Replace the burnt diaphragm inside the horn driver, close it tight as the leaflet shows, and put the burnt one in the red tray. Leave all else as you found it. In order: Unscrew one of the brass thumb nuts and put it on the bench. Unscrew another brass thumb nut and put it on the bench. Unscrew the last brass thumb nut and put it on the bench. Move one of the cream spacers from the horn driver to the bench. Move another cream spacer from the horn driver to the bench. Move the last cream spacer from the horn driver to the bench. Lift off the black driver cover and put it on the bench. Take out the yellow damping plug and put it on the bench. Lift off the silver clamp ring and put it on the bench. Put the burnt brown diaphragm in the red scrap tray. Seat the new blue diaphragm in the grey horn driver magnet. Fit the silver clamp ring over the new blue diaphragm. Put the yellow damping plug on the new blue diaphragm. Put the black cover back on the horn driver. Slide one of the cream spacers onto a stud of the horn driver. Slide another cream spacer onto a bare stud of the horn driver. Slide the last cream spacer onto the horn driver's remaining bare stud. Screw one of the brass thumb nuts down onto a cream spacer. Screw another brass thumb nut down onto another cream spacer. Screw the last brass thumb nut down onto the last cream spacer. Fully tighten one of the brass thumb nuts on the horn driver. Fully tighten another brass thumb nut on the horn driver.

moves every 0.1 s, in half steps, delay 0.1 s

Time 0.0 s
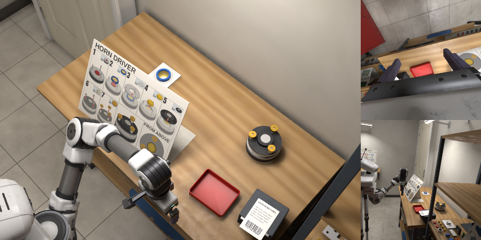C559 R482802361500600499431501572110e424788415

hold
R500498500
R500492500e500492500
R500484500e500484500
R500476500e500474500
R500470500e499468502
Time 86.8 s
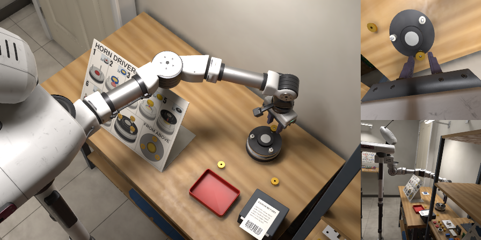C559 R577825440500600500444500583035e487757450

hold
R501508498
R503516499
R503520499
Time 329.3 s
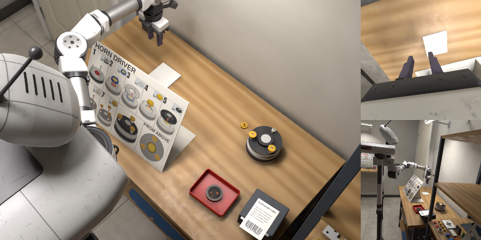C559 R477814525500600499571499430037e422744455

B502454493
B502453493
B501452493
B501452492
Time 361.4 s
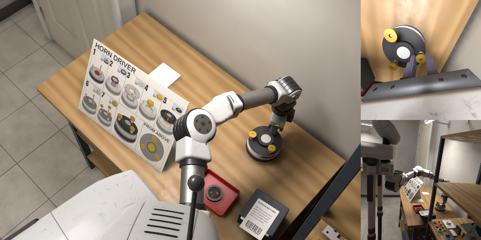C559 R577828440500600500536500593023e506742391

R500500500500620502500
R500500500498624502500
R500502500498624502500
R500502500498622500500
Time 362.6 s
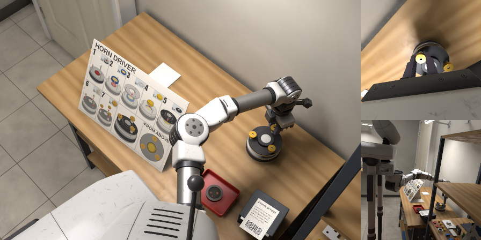C559 R577828440500600500517500401023e503751392

R502502500498624500500
R502502500498622500500
R502502500498622500500
R502502500498622500500
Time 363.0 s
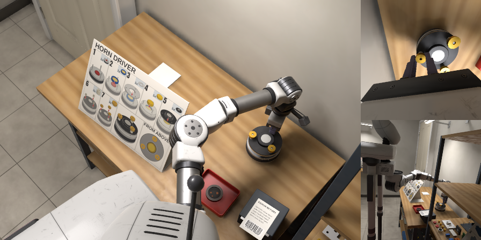C559 R577828440500600500437500423023e502753392

R502502500498624500500
R502502498498624502500
R502502498498622502500
R502502500498596500500
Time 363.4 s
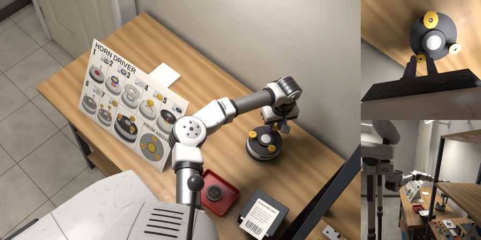C559 R577828440500600500400500498023e502755392

R502502500500552500500
R502502500500516500500
hold
hold
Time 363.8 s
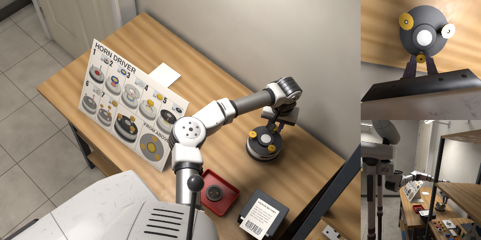C559 R577828440500600500405500531023e502755392

R500500500500500500500
hold
hold
hold
R500500500500500500509
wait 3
R500500500500496500500
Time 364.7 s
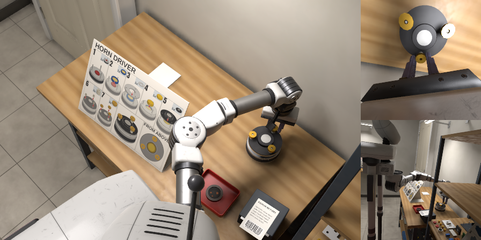C559 R577828440500600500405500531032e502755392

R500500500500460500500
R502502500500416500500
R502500500502386500500
R500500500502378498500
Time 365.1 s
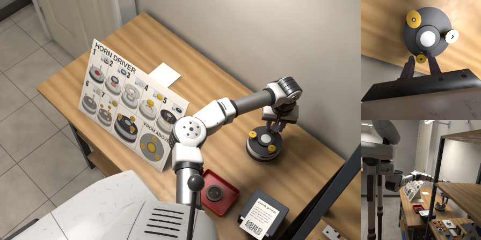C559 R577828440499600500400499494032e503755392

R500500500502378498500
R498500500500378498500
R500500500500376500500
R500500500502376500500
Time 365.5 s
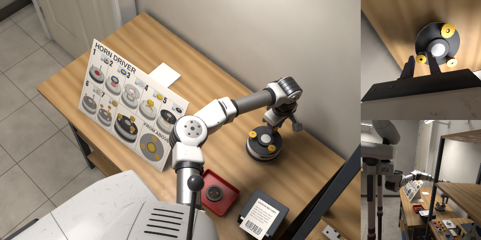C559 R577828440500600500431500428032e503754392

R502500498502378500500
R500500500502378498500
R500500500502378498500
R500500500502378498500
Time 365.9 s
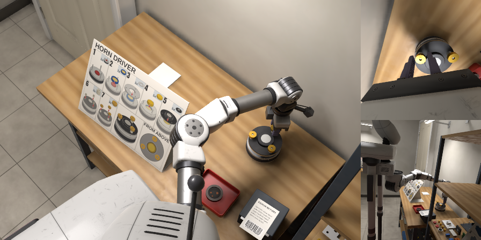C559 R577828440500600500520500402032e503751392

R500500500500378500500
R500500500500376500500
R500500500502376500500
R500498500502378498500
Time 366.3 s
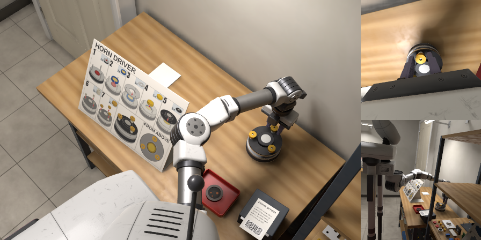C559 R577828440500600499587500451032e504749392

R500500500502378498500
R500500500502378500500
R500500500500378500500
R500500500500378498500
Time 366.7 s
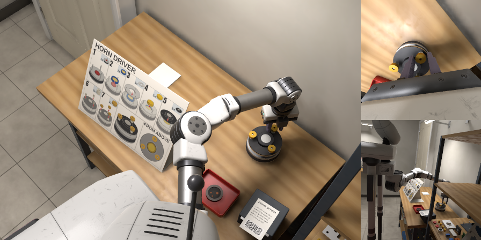C559 R577828440500600500594500534032e505746392

R498500500502376498500
R500500500502380500488
R500498500500416500500
R500500502500462500500
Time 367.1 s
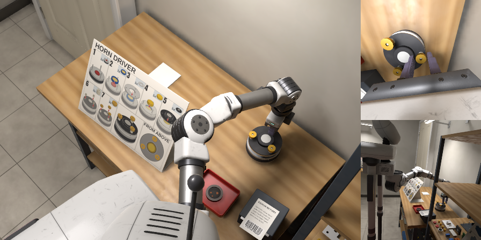C559 R577828440500600500538500592032e506743391

R500500500
hold
R500500500500500500500
R500500500500502500500
R500500500500538500500
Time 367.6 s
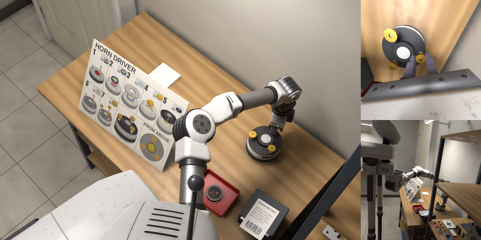C559 R577828440500600500530500595023e506743391

R500500500500584500500
R500500500498614500500
R500500500498622502500
R500500500498624502500
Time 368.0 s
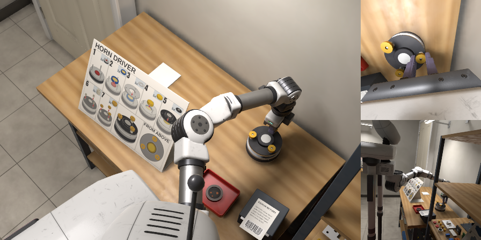C559 R577828440500600500578500563023e505746391

R502500500500624500500
R502500500498622500500
R502500500498622500500
R502500500498624500500
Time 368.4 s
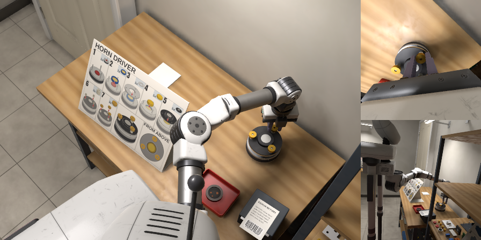C559 R577828440500600500598500482023e504749392

R500500500500624500500
R500500500500622500500
R502500500498622500500
R502500500498624502500
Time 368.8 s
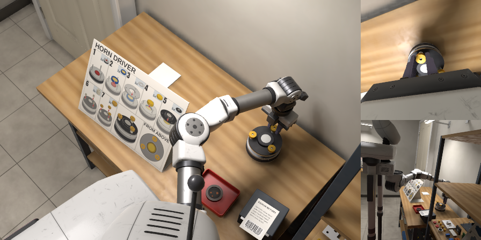C559 R577828440500600500551500414023e503751392

R502500500498624502500
R502500500498622500500
R500500500498622500500
R500500500498622500500
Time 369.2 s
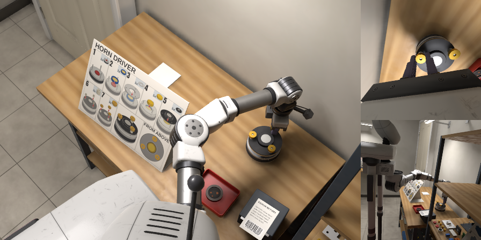C559 R577828440499600500468500405023e503753392

R502502500498624500500
R502502500498624500500
R502502500498622500500
R502502500498622502500
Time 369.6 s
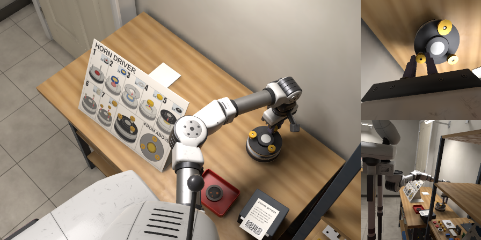C559 R577828440500600500412500453023e502754392

R502502500500620502500
R502502500500584500500
R502500500500538500500
hold
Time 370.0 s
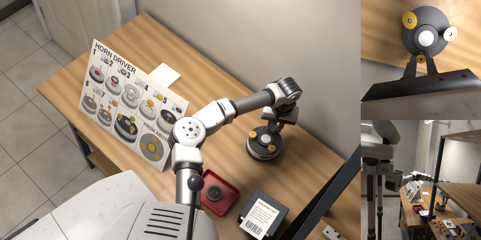C559 R577828440500600501404500529023e502756392

hold
R502500500500500500510
hold
hold
hold
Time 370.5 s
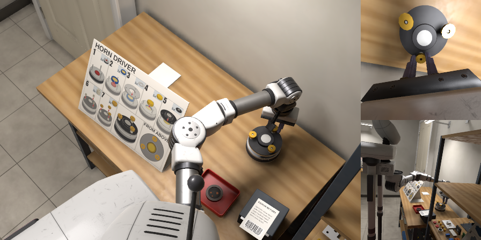C559 R577828440500600501405500531033e502756392

R500502500500496500500
R498502500500460500500
R498500500500416500500
R500500500500386500500
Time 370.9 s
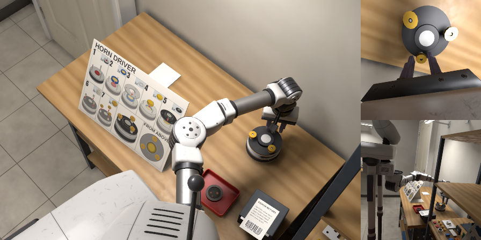C559 R577828440500600500400500504033e502755392

R500500500502378498500
R500500500502378498500
R500498500502378498500
R500500500500378500500
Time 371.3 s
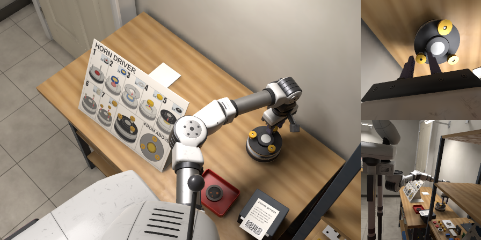C559 R577828440500600500431500428033e502754392

R500500500500376500500
R500500500500376500500
R500500500502378498500
R500500500502378498500
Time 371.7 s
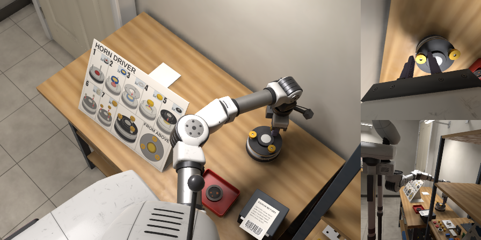C559 R577828440500600499510499400033e503752392

R500500500502378500500
R500500500502378500500
R500500500502378500500
R500500500502376498500
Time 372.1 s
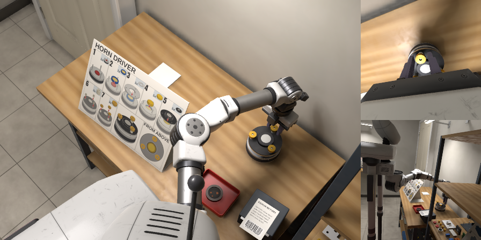C559 R577829440500600500581500442033e504750392

R500498500502376498500
R500500498500378498500
R500500500500378500500
R500500500500378500500
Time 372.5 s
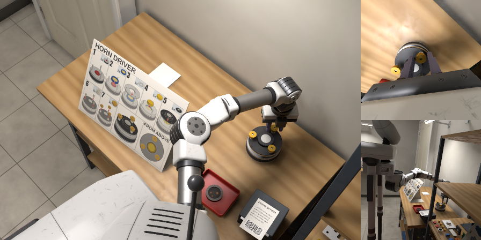C559 R577828440500600500597500524033e504748392

R500500500502378500500
R500500500502378498500
R500500500502380498487
R500498502500414500500
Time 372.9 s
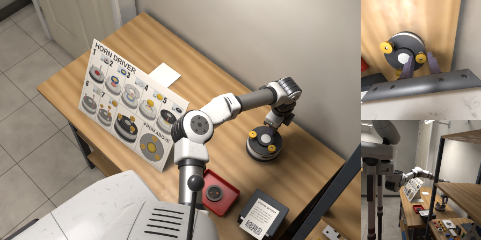C559 R577829440501600500555499583033e505745391

R500500500500460500500
R500500500500492500500
hold
hold
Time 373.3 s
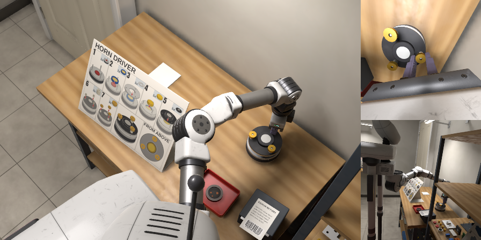C559 R577828440500600500530500595023e506744391

R500500500500504500500
R500500500500538500500
R500500500500584500500
R500500500498614502500
R500500500498622502500
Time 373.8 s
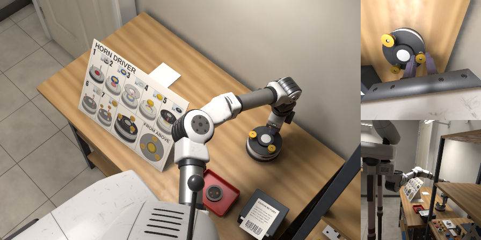C559 R577828440501600500563499578023e505745391

R500500500498624502500
R500500500498624500500
R500500500498622500500
R500500500500622500500
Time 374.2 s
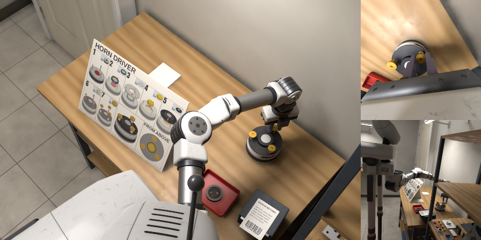C559 R577828440500600500599500514023e504748392

R502500500500622500500
R502500500498624500500
R502500500498624502500
R502500500498622502500
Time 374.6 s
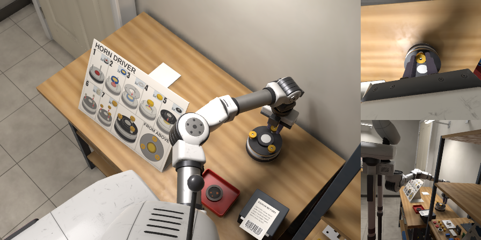C559 R577828440500600500575500434023e503750392

R502500500498622500500
R502500500498624500500
R502500500498624500500
R502500500498622500500
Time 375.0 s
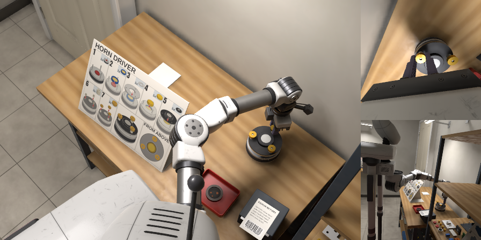C559 R577828440499600500500500400023e503752392

R502500500498622500500
R502502498498624500500
R502502498498624500500
R502502498498622500500
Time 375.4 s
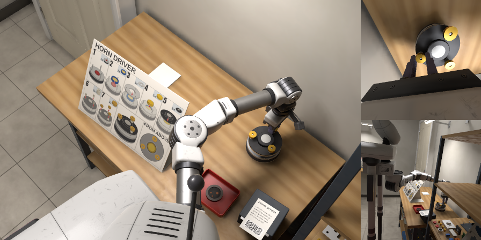C559 R577828440500600501418500443023e502755392

R502502498498622502500
R502502498498620502500
R502502498498584502500
R502500498498538500500
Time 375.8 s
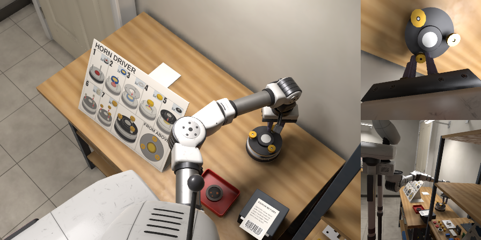C559 R577828440500600501401500514023e502756392

hold
hold
R502500498500500500510
hold
hold
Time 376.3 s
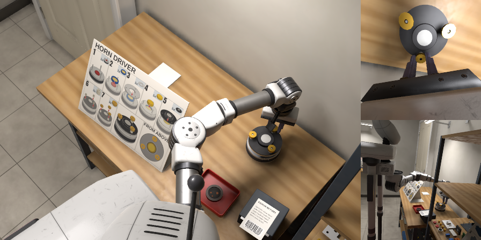C559 R577829440500600501405500530023e502756392

hold
R498502500500496500500
R498502500500462500500
R498500500500416500500
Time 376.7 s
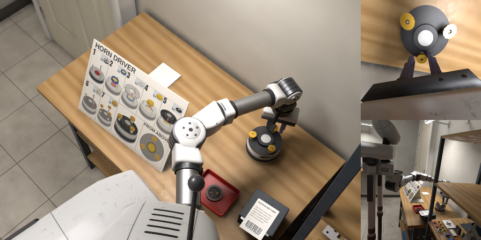C559 R577829440500600501404500528033e502756392

R500498500500386500500
R500500500500378500500
R500500500502378500500
R500500502502378498500
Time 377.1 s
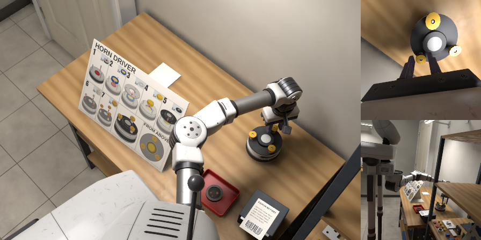C559 R577829440499600500412499453033e503755392

R500500500502378498500
R500500500502378498500
R500500500500378500500
R500500500500376500500
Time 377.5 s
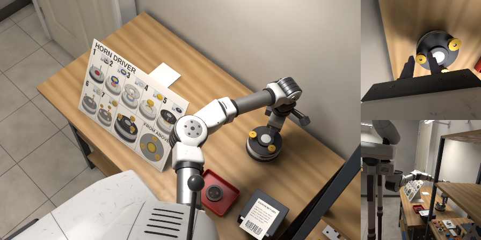C559 R577829440500600500477500403033e503753392

R500500500502376500500
R500498500502378500500
R500498500502378498500
R500500500502378498500
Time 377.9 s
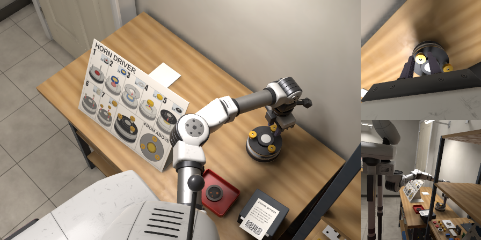C559 R577828440500600500559500419033e503751392

R500502500502378500500
R500500500500378500500
R500498500500376498500
R500500500502376498500
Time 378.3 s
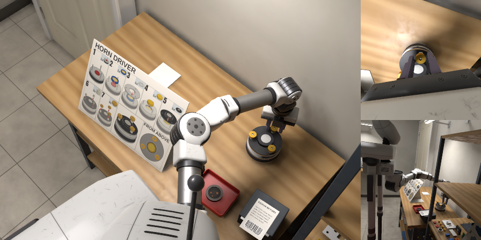C559 R577829440500600500598500481033e504749392

R500500500502378500500
R500500500502378500500
R500500500500378500500
R500500500500380498487
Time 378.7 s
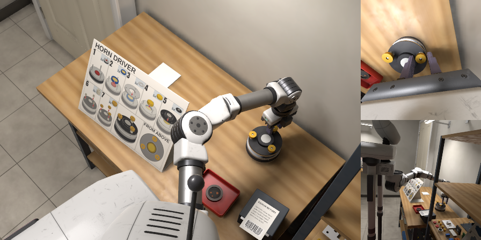C559 R577829440500600500571500570033e505745391

R500498502502416500500
R500500500500460500500
hold
R500502500500502500500
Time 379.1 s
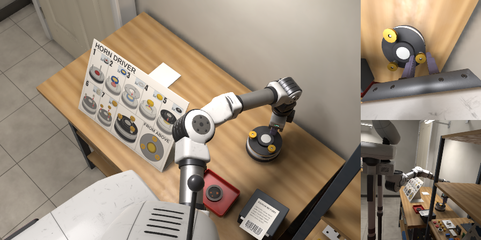C559 R577828440500600500530500595023e506744391

R500502500500540500500
R500502500500586500500
R500502500498614500500
R500502500498622502500
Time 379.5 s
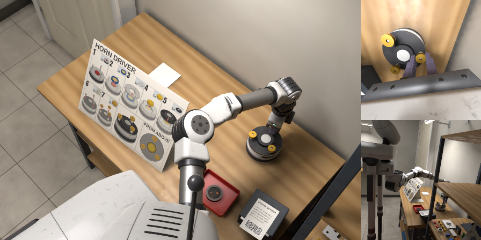C559 R577828440500600500555500584023e505745391

R500502500498624502500
R500502500500624500500
R500502500498622500500
R500502500498622500500
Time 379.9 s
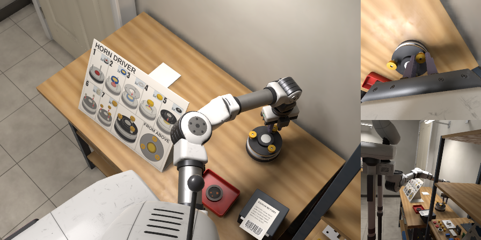C559 R577829440500600500600500503023e504749392

R502502500498622500500
R502502500500624500500
R502502500498624500500
R502502500498622502500
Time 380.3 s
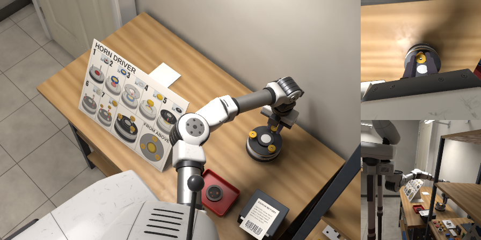C559 R577829440500600500575500434023e503751392

R502502500498622502500
R502502500498624500500
R502502500498624500500
R502502500498622500500
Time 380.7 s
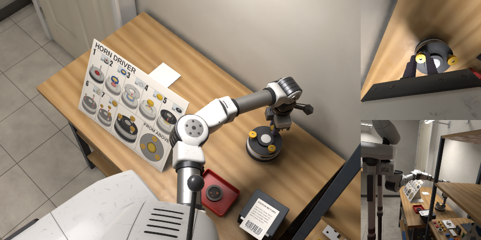C559 R577829440499600500489500401023e503753392

R502502500498622500500
R502502498498624500500
R502502498498624500500
R502502498498622502500
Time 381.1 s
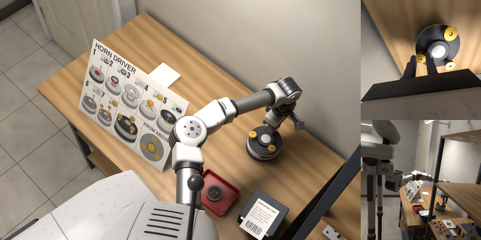C559 R577829440500600500424500435023e502754392

R502502498498622502500
R502502498498620502500
R502502498498584500500
R502502498498538500500
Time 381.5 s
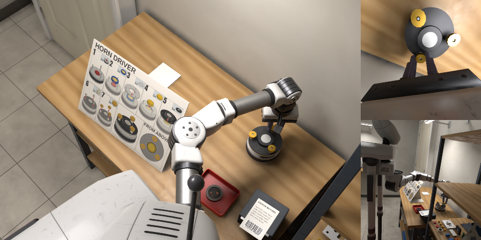C559 R577829440500600501401500514023e502756392

hold
hold
R502502498498500500509
hold
hold
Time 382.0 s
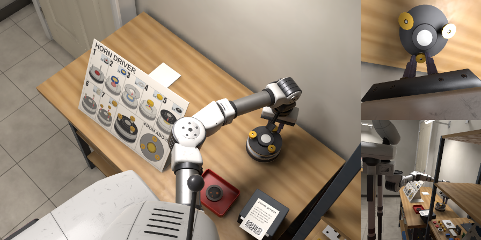C559 R577829440500600500405500530023e502756392

R502502498500500500500
hold
hold
R498498500500496500500
